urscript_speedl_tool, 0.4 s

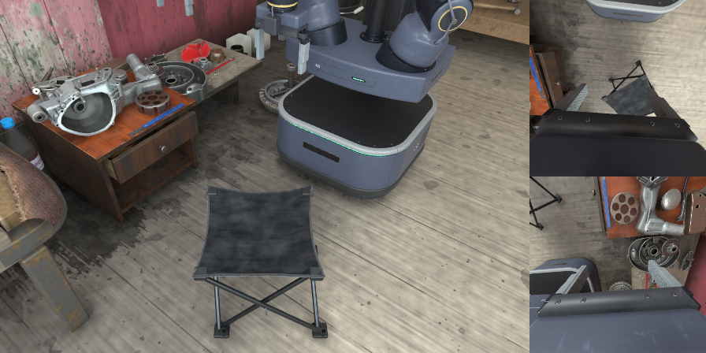R -257 392 1147, 0 100 0, -79 0 61, 110. L 39 417 859, 0 100 0, 79 0 -61, 110. Camera 773, 0 68 74, 100 0 0

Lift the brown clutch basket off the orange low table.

speedl(in_tool([0.028, 0.015, 0.059, 0.01, -0.01, 0.38]), a=5) # right
rq_move(93) # right
speedl(in_tool([0.000, 0.000, 0.000, 0.00, 0.00, 0.00]), a=5) # left
rq_move(0) # left
